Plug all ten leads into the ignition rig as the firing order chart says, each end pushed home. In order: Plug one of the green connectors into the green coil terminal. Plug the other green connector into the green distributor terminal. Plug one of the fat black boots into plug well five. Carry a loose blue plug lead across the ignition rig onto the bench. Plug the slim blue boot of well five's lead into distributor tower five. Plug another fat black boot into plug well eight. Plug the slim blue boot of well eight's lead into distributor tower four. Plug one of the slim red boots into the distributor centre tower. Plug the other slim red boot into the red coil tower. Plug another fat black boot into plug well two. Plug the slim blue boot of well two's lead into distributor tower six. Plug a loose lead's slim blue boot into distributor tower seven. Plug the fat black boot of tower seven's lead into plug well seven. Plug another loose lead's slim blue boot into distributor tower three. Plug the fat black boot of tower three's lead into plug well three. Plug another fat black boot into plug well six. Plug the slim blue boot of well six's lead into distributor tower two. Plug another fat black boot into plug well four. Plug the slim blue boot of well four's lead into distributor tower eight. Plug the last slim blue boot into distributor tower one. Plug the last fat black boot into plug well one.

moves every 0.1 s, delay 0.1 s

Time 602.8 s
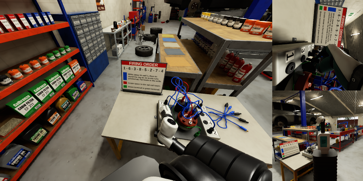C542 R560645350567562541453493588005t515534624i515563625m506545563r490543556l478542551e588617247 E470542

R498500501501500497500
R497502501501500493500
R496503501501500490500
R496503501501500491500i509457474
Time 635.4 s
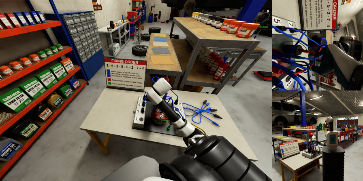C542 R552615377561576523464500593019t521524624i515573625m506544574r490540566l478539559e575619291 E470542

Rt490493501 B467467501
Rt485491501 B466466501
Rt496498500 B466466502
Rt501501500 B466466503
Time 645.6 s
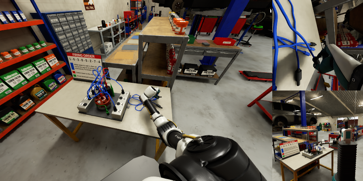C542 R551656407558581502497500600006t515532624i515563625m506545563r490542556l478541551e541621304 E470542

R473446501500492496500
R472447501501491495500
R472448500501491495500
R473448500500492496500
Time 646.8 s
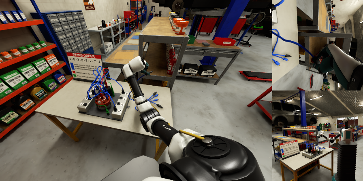C542 R524591409567569527463500593006t515532624i515563625m506545563r490542556l478541551e517607317 E470542

R485443497502492496500
R485443497502493496500
R485443497502493496500
R486444497502493496500
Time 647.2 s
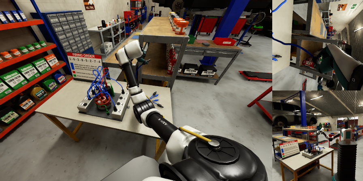C542 R518569409568564536453500588006t515532624i515563625m506545563r490542556l478541551e509595322 E470542

R489454497502494497500
R492467497501495498500
R496483497
hold
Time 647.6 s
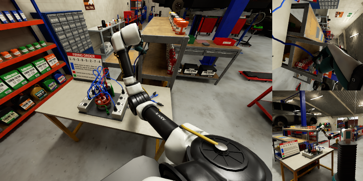C542 R515555408567561542447500585006t515532624i515563625m506545563r490542556l478541551e505586326 E470542

hold
hold
hold
hold
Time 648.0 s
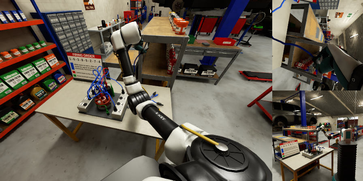C542 R515555408567561542447500585006t515532624i515563625m506545563r490542556l478541551e505586325 E470542

R499498497
hold
R499498498
hold
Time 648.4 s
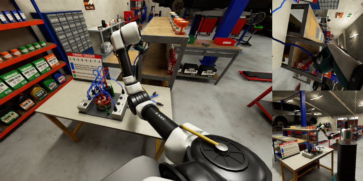C542 R514555408567561542447500585006t515532624i515563625m506545563r490542556l478541551e505586325 E470542

hold
hold
hold
hold
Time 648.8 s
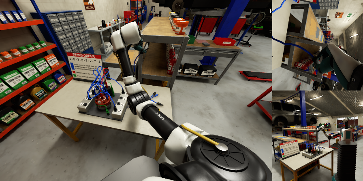C542 R514555408567561542447500585006t515532624i515563625m506545563r490542556l478541551e504586325 E470542

hold
hold
hold
hold
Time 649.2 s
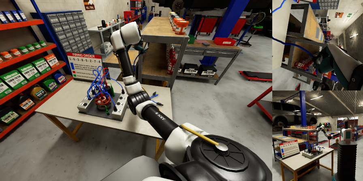C542 R514555408567561542447500585006t515532624i515563625m506545563r490542556l478541551e504586325 E470542

hold
hold
hold
hold
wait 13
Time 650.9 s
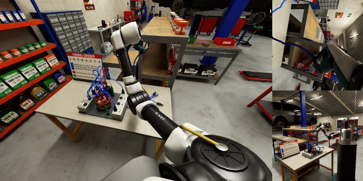C542 R514555408567561542447500585006t516532624i515563625m506545563r490542556l478541551e504586325 E470542

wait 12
Rt506539479i510457474r500501500l500501499
hold
hold
hold
hold
hold
hold
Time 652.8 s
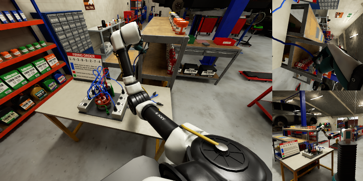C542 R514555408567561542447500585006t516532624i515563625m506545563r490543556l478542551e504586325 E470542

hold
hold
hold
hold
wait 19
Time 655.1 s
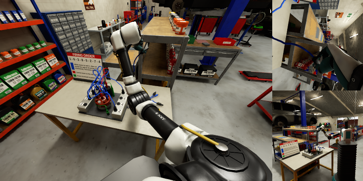C542 R514555408567561542447500585006t516532624i515563625m506545563r490543556l478542551e504586325 E470542

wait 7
Rt505539479
hold
hold
R499496498
R497487500501498499500
R494475502502496498500
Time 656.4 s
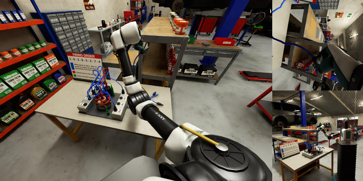C542 R514553408567561542447500585006t516532624i515563625m506545563r490543556l478542551e504585326 E470542

R491461503502494497500
R489452504503492497500
R489446505503491497500
R489446505503491497500
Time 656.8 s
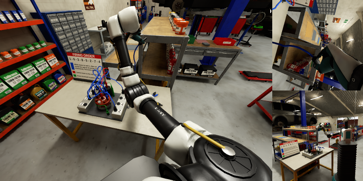C542 R510536411565556551438500579006t516532624i515563625m506545563r490543556l478542551e501572329 E470542

R490446505503492496500
R490449505504493497500
R492458503503495498500
R494470501502496498500
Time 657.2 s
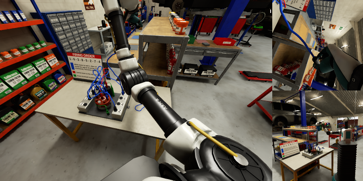C542 R506516414562551559431500573006t516532624i515563625m506545563r490543556l478542551e499555330 E470542

R497483500
Rt504539479i510456473
hold
hold
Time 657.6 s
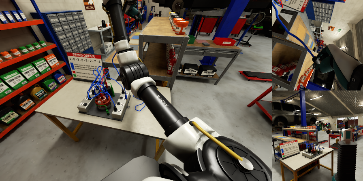C542 R506512415562550561430500571006t515532624i515563625m506545563r490543556l478542551e499551330 E470542

hold
hold
hold
hold
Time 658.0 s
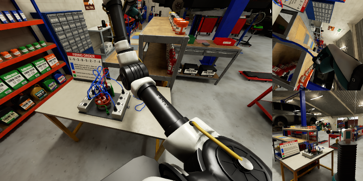C542 R506512415562550561430500571006t515532624i515563625m506545563r490543556l478542551e499552330 E470542

R499498498
hold
hold
hold
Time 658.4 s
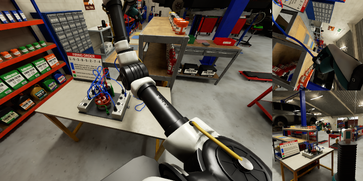C542 R506513415562550561430500571006t515532624i515563625m506545563r490543556l478542551e499552330 E470542

hold
hold
hold
hold
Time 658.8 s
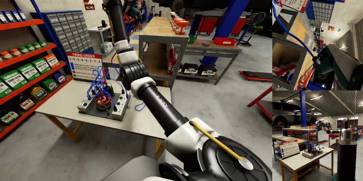C542 R506513415562550561430500571006t515532624i515563625m506545563r490543556l478542551e499552330 E470542

hold
hold
hold
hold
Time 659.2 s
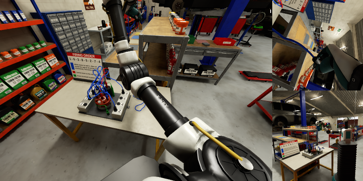C542 R506512415562550561430500571006t515532624i515563625m506545563r490543556l478542551e499552330 E470542

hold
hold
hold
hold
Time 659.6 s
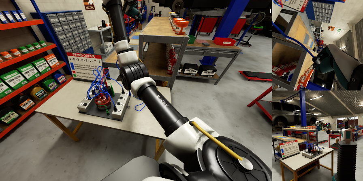C542 R506513415562550561430500571006t515532624i515563625m506545563r490543556l478542551e499552330 E470542

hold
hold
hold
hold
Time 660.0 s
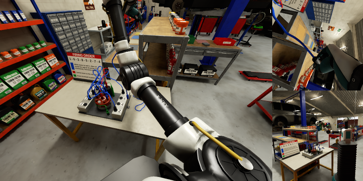C542 R506513415562550561430500571006t515532624i515563625m506545563r490543556l478542551e499552330 E470542

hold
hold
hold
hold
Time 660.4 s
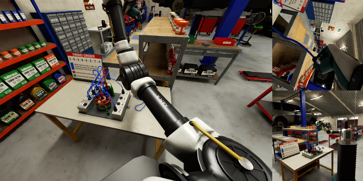C542 R506513415562550561430500571006t515532624i515563625m506545563r490543556l478542551e499552330 E470542

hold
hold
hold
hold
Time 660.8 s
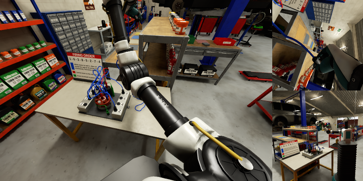C542 R506513415562550561430500571006t515532624i515563625m506545563r490543556l478542551e499552330 E470542

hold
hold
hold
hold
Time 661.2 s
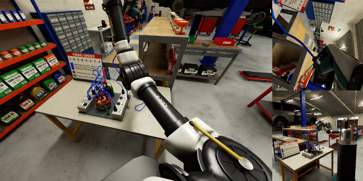C542 R506513415562550561430500571006t515532624i515563625m506545563r490543556l478542551e499552330 E470542

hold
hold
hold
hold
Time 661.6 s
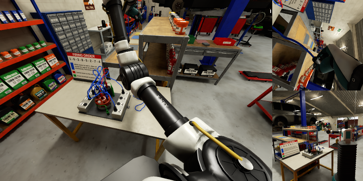C542 R506513415562550561430500571006t515532624i515563625m506545563r490543556l478542551e499552330 E470542

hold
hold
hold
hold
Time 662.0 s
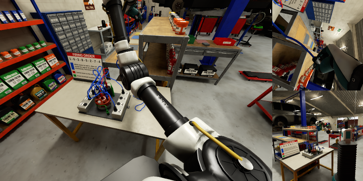C542 R506513415562550561430500571006t515532624i515563625m506545563r490543556l478542551e499552330 E470542

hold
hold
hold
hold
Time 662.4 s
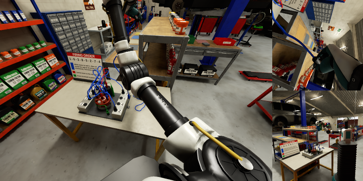C542 R506513415562550561430500571006t515532624i515563625m506545563r490543556l478542551e499552330 E470542

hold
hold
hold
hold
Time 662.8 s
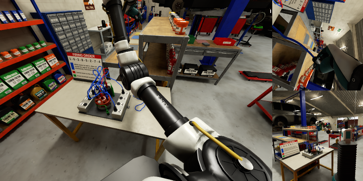C542 R506513415562550561430500571006t515532624i515563625m506545563r490543556l478542551e499552330 E470542

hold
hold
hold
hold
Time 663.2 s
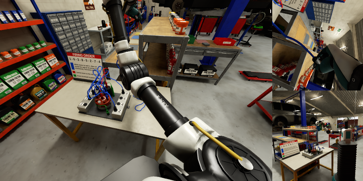C542 R506513415562550561430500571006t515532624i515563625m506545563r490543556l478542551e499552330 E470542

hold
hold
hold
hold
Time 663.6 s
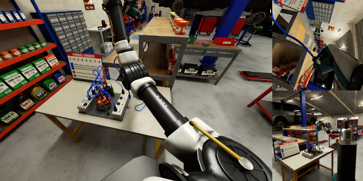C542 R506513415562550561430500571006t515532624i515563625m506545563r490543556l478542551e499552330 E470542

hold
Rt507539480
hold
hold
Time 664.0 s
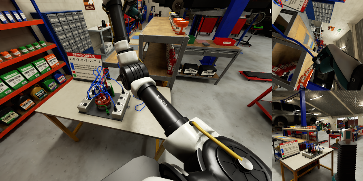C542 R506513415562550561430500571006t515532624i515563625m506545563r490543556l478542551e499552330 E470542

hold
hold
hold
hold
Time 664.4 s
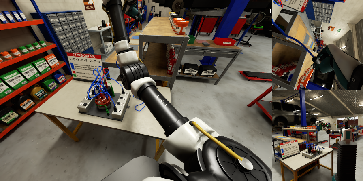C542 R506513415562550561430500571006t516532624i515563625m506545563r490543556l478542551e499552330 E470542

hold
hold
hold
hold
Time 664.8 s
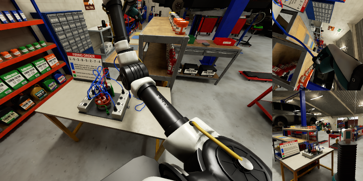C542 R506513415562550561430500571006t516532624i515563625m506545563r490543556l478542551e499552330 E470542

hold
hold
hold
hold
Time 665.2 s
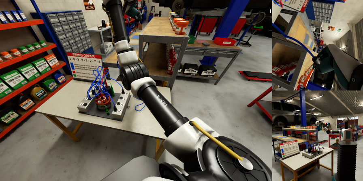C542 R506513415562550561430500571006t516532624i515563625m506545563r490543556l478542551e499552330 E470542

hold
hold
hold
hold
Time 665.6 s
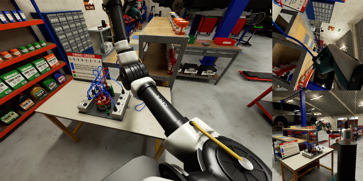C542 R506513415562550561430500571006t516532624i515563625m506545563r490543556l478542551e499552330 E470542

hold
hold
Rt505539480
hold
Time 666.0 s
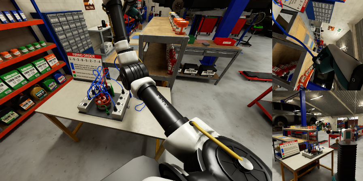C542 R506513415562550561430500571006t516532624i515563625m506545563r490543556l478542551e499552330 E470542

hold
hold
hold
hold
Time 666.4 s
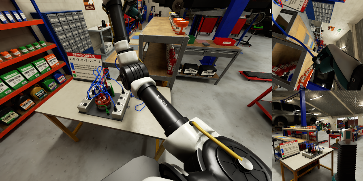C542 R506513415562550561430500571006t516532624i515563625m506545563r490543556l478542551e499552330 E470542

hold
hold
hold
hold
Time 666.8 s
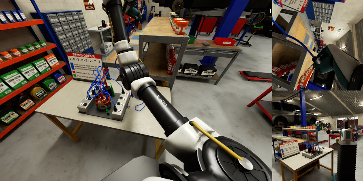C542 R506513415562550561430500571006t516532624i515563625m506545563r490543556l478542551e499552330 E470542

hold
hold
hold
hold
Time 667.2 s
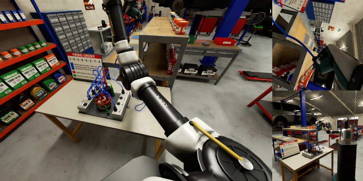C542 R506513415562550561430500571006t516532624i515563625m506545563r490543556l478542551e499552330 E470542

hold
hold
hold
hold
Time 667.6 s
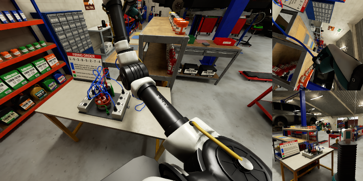C542 R506513415562550561430500571006t516532624i515563625m506545563r490543556l478542551e499552330 E470542

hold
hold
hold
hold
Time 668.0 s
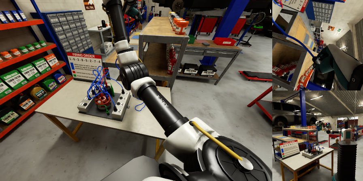C542 R506513415562550561430500571006t516532624i515563625m506545563r490543556l478542551e499552330 E470542

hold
Rt504539480
hold
hold
hold
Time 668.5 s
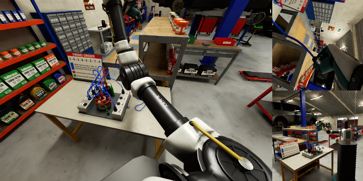C542 R506513415562550561430500571006t515532624i515563625m506545563r490543556l478542551e499552330 E470542

hold
hold
hold
hold
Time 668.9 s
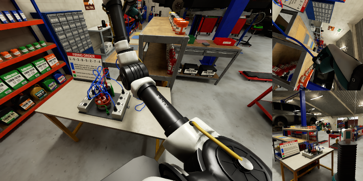C542 R506513415562550561430500571006t515532624i515563625m506545563r490543556l478542551e499552330 E470542

hold
hold
hold
hold
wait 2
